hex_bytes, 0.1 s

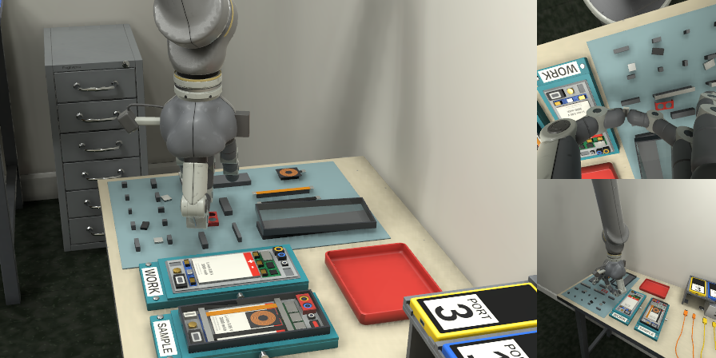R -83 543 1005, 0 100 0, 6 0 100, 2, tips 0 -14 158, 30 112 167, 0 11 160, -30 119 162. Base. Camera 590, 1 44 90, 100 -1 0

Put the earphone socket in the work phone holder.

85571980E8077FA714FFF800800800800800800800800800800800800800800800
